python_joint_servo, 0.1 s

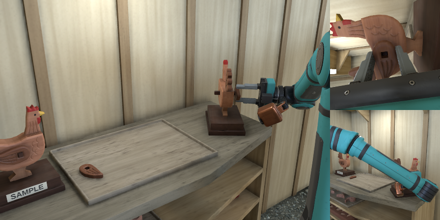R joints 28 2 120 88 94 143, 644 -60 126, 40 92 1, 8 -3 -100, 41. Camera -454 515 565, 89 -24 -38, -26 -96 -1
arm.servo_j([0.491, 0.041, 2.093, 1.535, 1.642, 2.494])
arm.gripper.move(0.041)

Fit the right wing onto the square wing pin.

arm.servo_j([0.486, 0.040, 2.095, 1.538, 1.637, 2.493])
arm.gripper.move(0.031)
